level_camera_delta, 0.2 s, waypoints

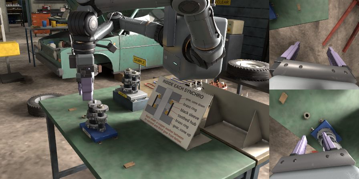R -275 539 1423, 1 100 -1, 100 -1 -2, 54. L -149 286 775, 0 100 0, 22 0 -97, 94. Base. Camera 732, 0 34 94, 100 -1 0

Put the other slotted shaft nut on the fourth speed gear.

R484531534500486501500 L500500500500500500500 B499500500
